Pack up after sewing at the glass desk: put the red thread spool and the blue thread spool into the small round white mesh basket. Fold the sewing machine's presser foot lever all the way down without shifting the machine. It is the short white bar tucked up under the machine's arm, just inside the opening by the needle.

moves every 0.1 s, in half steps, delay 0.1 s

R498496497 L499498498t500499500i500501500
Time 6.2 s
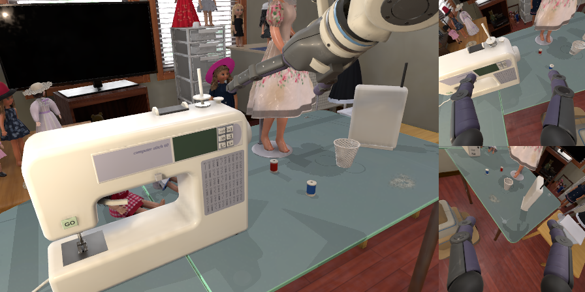C524 R729528446424558530518475595126t500426646i500574647e793507373 L522527365471555578596513527126t500575646i500426647e569450333

L501498509t500488500i500512500e508498504
L507496527499502498500i500512500e523496508
R500498497 L514492554498504497500t500489500i500511500e542494517
L518490578498506497500t500493500i500511500e555494522
L521490595496506498500t500494500i500511500e557502538
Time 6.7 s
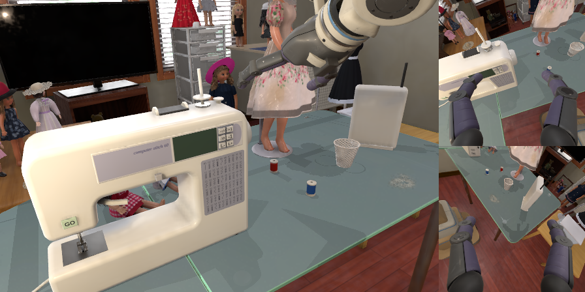C524 R729528446424558530518475595126t500426646i500574647e793507373 L524526373473557578596512525106t500561646i500439647e573449335

L520492604495506496500t500495500i500511500e553516558
L516498606497506495500t500494500i500511500
L512504607497506495500t500493500i500511500
L509508606497508495500t500492500i500511500
L506514606497508495500t500492500i500511500
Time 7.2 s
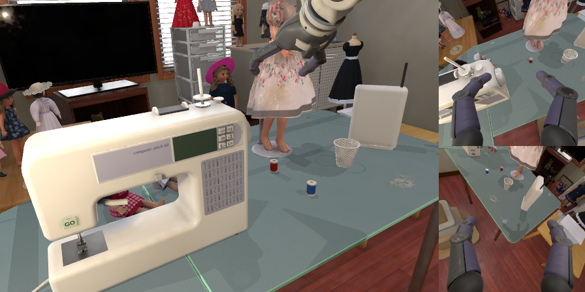C524 R729528446424558530518475595126t500426646i500574647e793507373 L528526401480561576598509519079t500551646i500456647e585454349

L501520605497508495500t500492500i500505500e498538548
L496526606497508495500t500492500i500505500
L490530603497508495500t500493500i500503500
L486536601497508495500t500501500i500502500
L478542597497508495500t500493499i500513498
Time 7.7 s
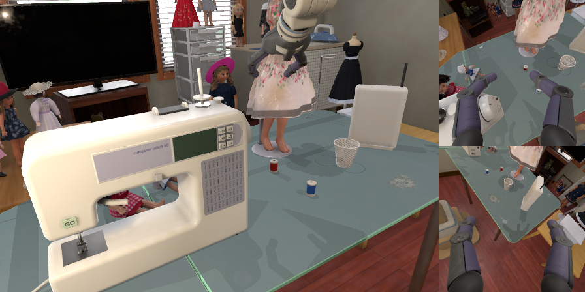C524 R729528446424558530518475595126t500426646i500574647e793507372 L528533429489566575599505511058t500539646i500465647e584464362

L474546592498506497500t500495500i500501500
L468552586498506497500i500499500e440582540
L466552580498506497500t500498500e433596538
L470552565497506495500e433596526
L476540546498504497500e439578511
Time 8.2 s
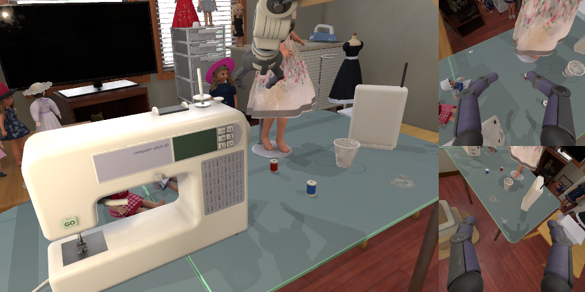C524 R729528446424558530518475595126t500426646i500574647e793507372 L522545452497569572600501504051t500535646i500467647e569483372

L483526524e457554506
L490510507
hold
hold
L497498495500502500500
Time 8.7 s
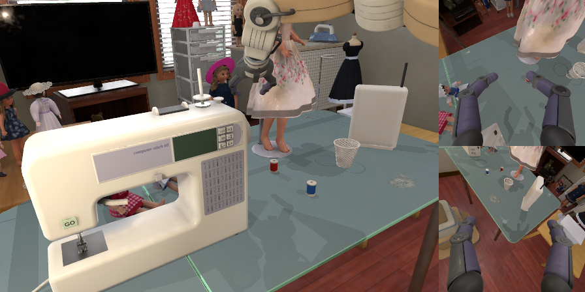C524 R729528446424558530518475595126t500426646i500574647e793507372 L520550458498569572600500503051t500534646i500467647e562493373

hold
hold
Le505516507
Le508528511
Le509534513
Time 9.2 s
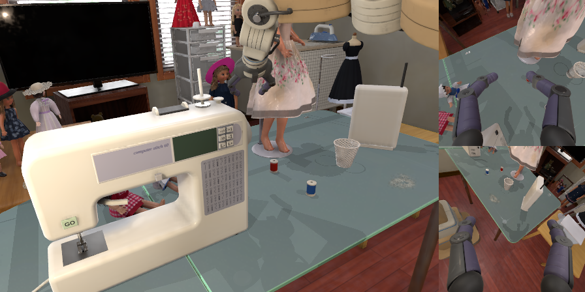C524 R729528446424558529518475595126t500426646i500574647e793507372 L519550458499569572600500502051t500534646i500467647e561495373

Le508534511
Le510532510
Le510532510
Le511534509
Le511536509
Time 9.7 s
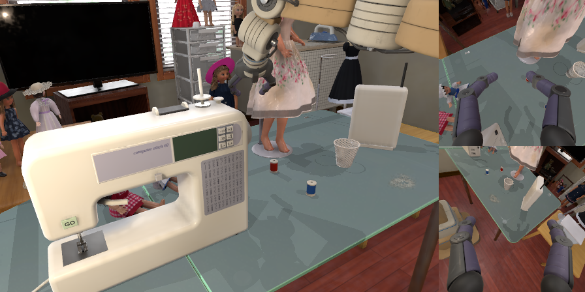C524 R729528446424558530518475595126t500426646i500574647e793507372 L520550458499570572600500502051t500534646i500467647e564502377

Le509536509
Le509538509
L497498495503498500500e513544508
Le512546506
Le508552501
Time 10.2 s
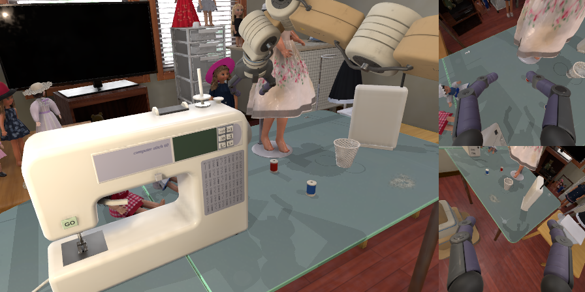C524 R729528446424558530518475595126t500426646i500574647e793507372 L519550458498569572600500502051t500534646i500467647e567512379

Le506554501
Le504554499
Le501554494
Le499552491
L500498497e500548490
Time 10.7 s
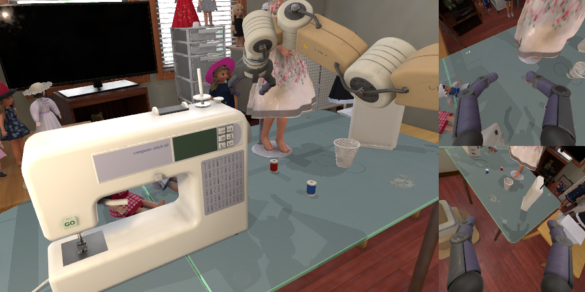C524 R729528446424558530518475595126t500426646i500574647e793508372 L519550458498570572600500502051t500534646i500467647e568525379

Le500528493
hold
hold
hold
L499496496500500500500
Le498506497
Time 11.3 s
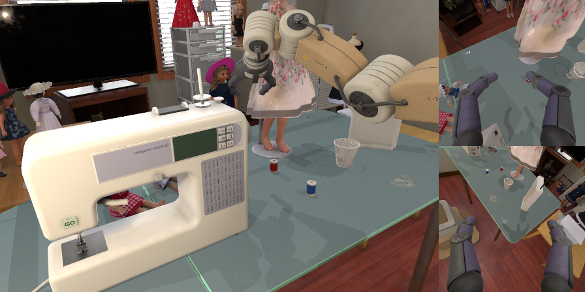C524 R729528446424558530518475595126t500426646i500574647e793508372 L520550458498569572600500502051t500534646i500467647e568532378

Le498518494
Le497524492
Le496526491
hold
Le490514493
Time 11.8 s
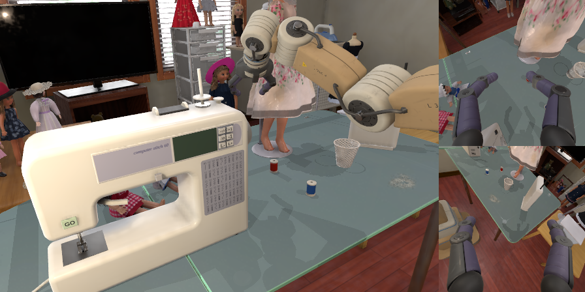C524 R729528446424558530518475595126t500426646i500574647e793507372 L520550458498570572600500502051t500534646i500467647e567537376

hold
Le486510490
hold
L499500496e481502491
L507510500502498499500e491510491
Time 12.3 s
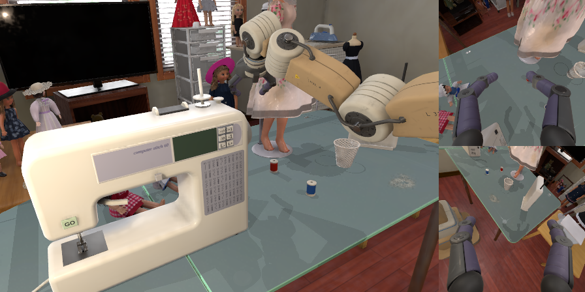C524 R729528446424558529518475595126t500426646i500574647e793507372 L520550457498570572600500503051t500534646i500467647e565540374

L517526500502496499500
L531546502502492499500
L541560505502488499500
L546572506503484500500
L551578506503482500500
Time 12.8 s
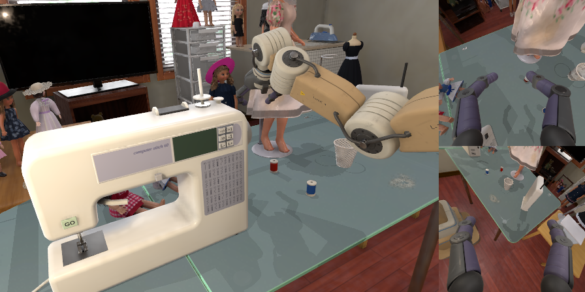C524 R729528446424558530518475595126t500426646i500574647e793507372 L525559459494569572600500508051t500534646i500467647e569548372

L552580507503484500500
L555582508500484500500e518558463
L549576507500484500500
L546572506502484499500
L538556505503488500500
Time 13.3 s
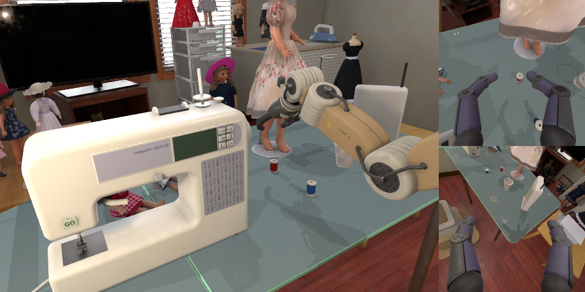C524 R729528446424558530518475595126t500426646i500574647e793508372 L538580461483569571597500523051t500534646i500467647e576564363

L528540502503492500500
L514522500
L503506498500498500500
hold
hold
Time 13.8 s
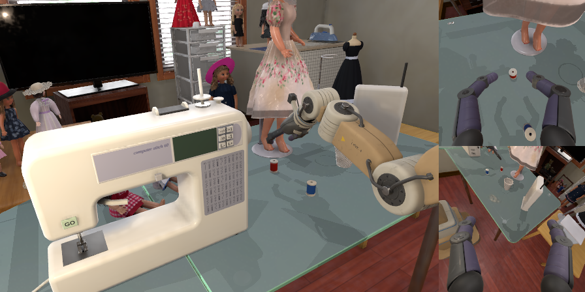C524 R729528446424558530518475595126t500426646i500574647e793508372 L545590462478568570595500530051t500534646i500467647e578569359

hold
hold
hold
L499494496
hold
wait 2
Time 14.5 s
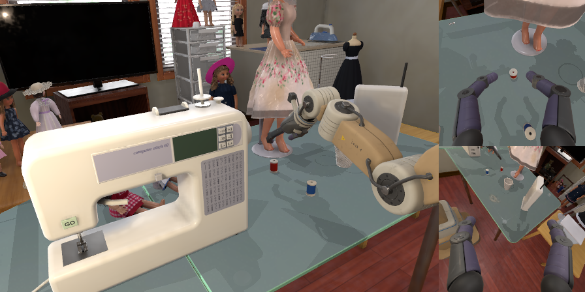C524 R729528446424558530518475595126t500426646i500574647e793508372 L544589462478568570595500530051t500534646i500467647e578569359

R498500497 L498500497
R498510497e498502497 L498510497e498510501
R499526498e498514494 L500528497e498528501
R500542497e497526492 L500544497e498542501
R498546497e498534494 L499548498e500546503
R499542496e497534495 L498542497e500546503
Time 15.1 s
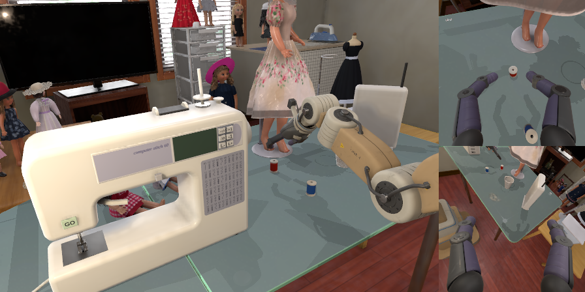C524 R729534446424558529518475595126t500426646i500574647e792510371 L544595462478568570595500530051t500534646i500467647e578574359

R499530496e496530498 L498528497e498540504
hold
hold
hold
L500500497
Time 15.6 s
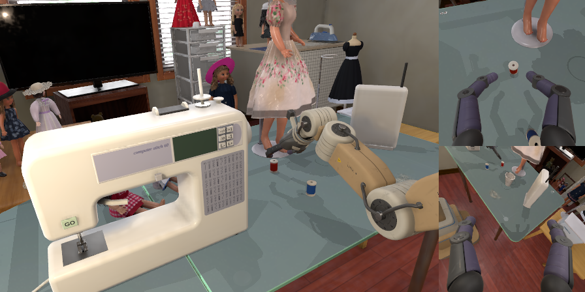C524 R729540446424558530518475595126t500426646i500574647e792516370 L544601462478568570595500530051t500534646i500467647e577582359

hold
L499502498t500495500i500505500
L497512507
L496524518t500495500i500505500
L494538529i500503499
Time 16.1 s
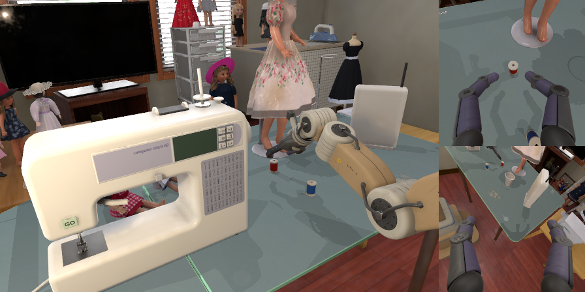C524 R729541446424558530518475595126t500426646i500574647e792516369 L544603463478568570595500530045t500531646i500470647e577581359

L493548535t500494499i500509498
L493544532t500497499i500504499
L496534525t500494499i500508499
L496520515t500496500i500503501
L496510508t500497501
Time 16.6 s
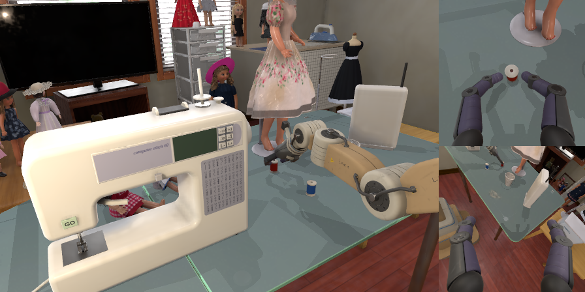C524 R729541446424558530518475595126t500426646i500574647e792516369 L543613471478568570595500530031t500525645i500477645e576575365

L497502502t500497501i500502501
L498500501t500496501i500504501
Lt500495500i500504500
L500498500t500495500i500505500
Lt500494500i500505500
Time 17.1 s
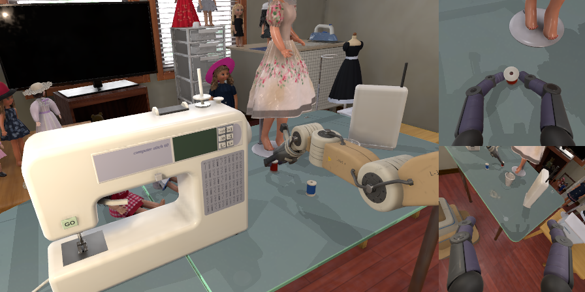C524 R729541446424558530518475595126t500426646i500574647e792516369 L542615473478568570595500530020t500518646i500482647e575573367

L499498498t500495500i500505500
Lt500499500i500505500
Lt500497498i500506497
Lt500493497i500510496
Lt500494498i500507497
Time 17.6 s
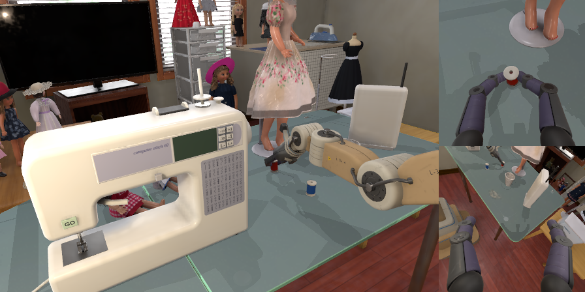C524 R729541446424558530518475595126t500426646i500574647e792516369 L542615473478568570595500530013t500515647i500485647e575572367

Lt500494498
Li500507497
Le490496500
Le475496496
Le464492494
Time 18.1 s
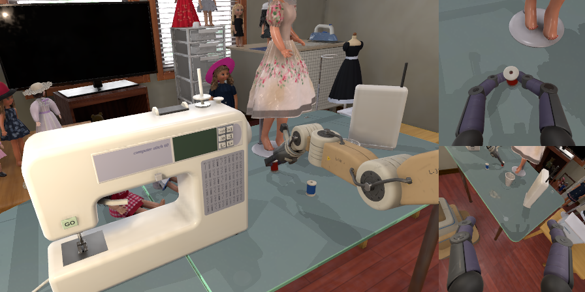C524 R729541446424558530518475595126t500426646i500574647e792516369 L542616473478568570595500530012t500514646i500486646e575572367

Le462488495
Le462482498
Le464478501
L499492496e468478500
L500476493e476486497
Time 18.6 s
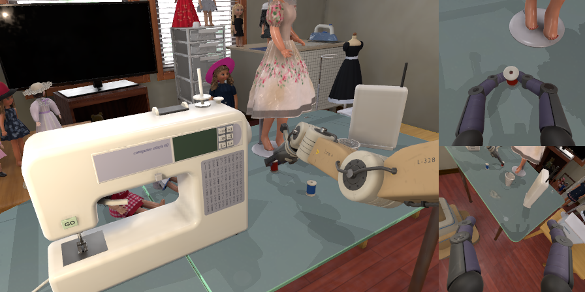C524 R729541446424558530518475595126t500426646i500574647e792516369 L542616473477568570595500530012t500514646i500486646e566570365

L505456489e484496494
L519432489e491500494
L536418492499504498500
L559422497497512500500t500494498i500508498
L580436502496516498500t500492497i500510497
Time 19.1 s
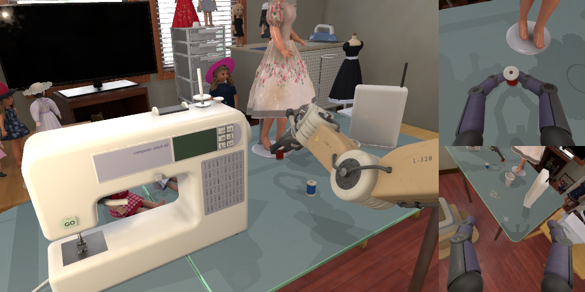C524 R729541446424558530518475595126t500426646i500574647e792516369 L547601472479568570596500528012t500514646i500486646e561569364

L593450507494518499500i500512496
L600458510494518499500t500493497i500510496
L603468510494518499500t500495498i500508497
L606474508494518499500e542482529
L605482509494518499500e541478527
